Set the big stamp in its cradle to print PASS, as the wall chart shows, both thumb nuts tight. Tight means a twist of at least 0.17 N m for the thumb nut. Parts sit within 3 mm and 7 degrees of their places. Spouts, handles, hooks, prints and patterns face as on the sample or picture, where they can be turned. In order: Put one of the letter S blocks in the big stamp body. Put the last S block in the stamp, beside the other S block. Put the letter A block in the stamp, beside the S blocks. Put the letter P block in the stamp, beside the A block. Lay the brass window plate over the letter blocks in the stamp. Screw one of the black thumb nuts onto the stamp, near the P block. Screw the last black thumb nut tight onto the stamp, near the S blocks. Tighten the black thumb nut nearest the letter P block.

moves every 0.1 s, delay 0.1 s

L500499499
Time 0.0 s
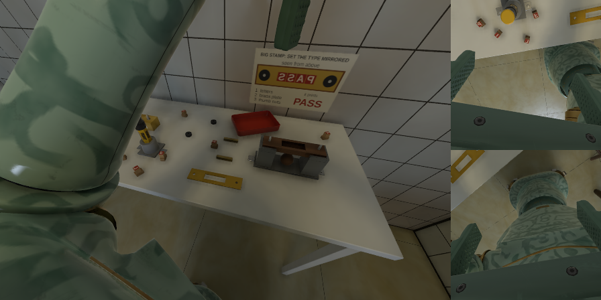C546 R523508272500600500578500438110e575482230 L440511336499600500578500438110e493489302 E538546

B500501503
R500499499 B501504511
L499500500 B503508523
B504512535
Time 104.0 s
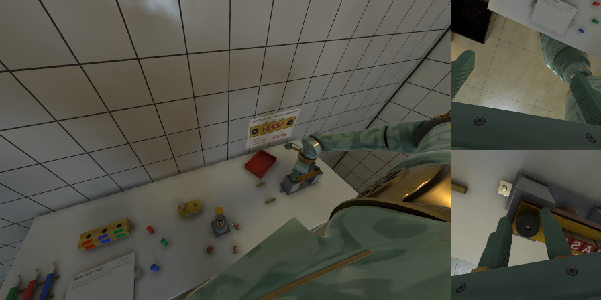C545 R584653354498600501552500585033e614550308 L363514237500600499586500552110e422494256 E469545

R500500500501458500500
R500500500502446499500
R500500500502442499500
R500499500501441499500
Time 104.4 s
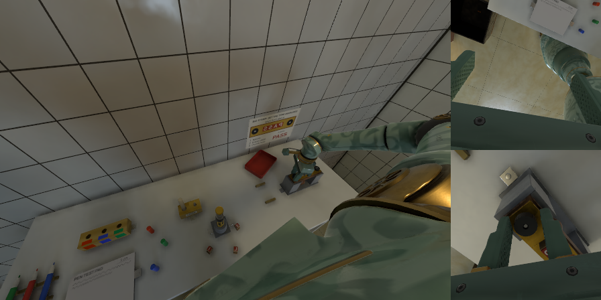C545 R584653354498600501488499599033e614550308 L363514237500600499586500552110e422494256 E469545

R500499500501440499500
R500500500502440500500
R500500499502440500500
R500499500502441499500
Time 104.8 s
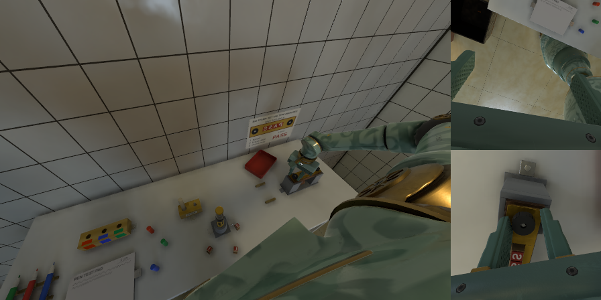C545 R584653354498600500416498554033e614550308 L363514237500600499586500552110e422494256 E469545

R500499500502441499500
R500500500501440500500
R500500500501441500500
R500500499502441499500
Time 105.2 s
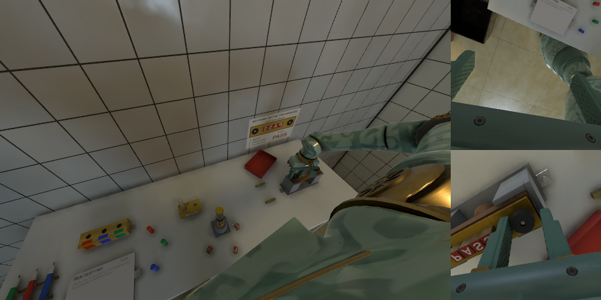C545 R584653354498600500405498469033e614550308 L363514237500600499586500552110e422494256 E469545

R500500499502441499500
R500499500502441499500
R500499500501440500500
R500500500501440500500
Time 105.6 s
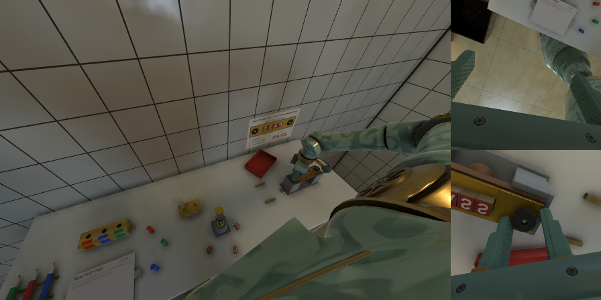C545 R584653354498600501464500407033e614550308 L363514237500600499586500552110e422494257 E469545

R500500500502441499500
R500499500502441499500
R500499500501440499500
R500500500501441499500
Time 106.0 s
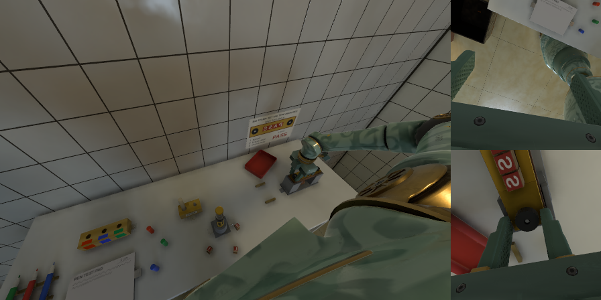C545 R584653354498600501549501413033e614550308 L363514237500600499586500552110e422494257 E469545

R500500499502441500500
R500500499502442500500
R500500499501451499500
R500499500501464499500
